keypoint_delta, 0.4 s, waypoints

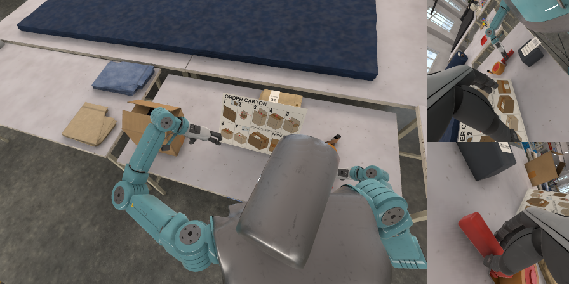R 476 1055 375, 9 94 33, -97 0 25, 17, tips 16 31 125, 22 63 125, 4 63 125. L -114 737 420, 5 98 18, -100 4 6, 96, tips 15 12 123, 22 -105 124, 4 -107 125. Base. Camera 1850, -9 87 49, 99 11 0

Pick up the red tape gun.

R500481503487501504515500496t501516495i499490497m500494498 L500500500t501500501i500500500m500500500 B500500500
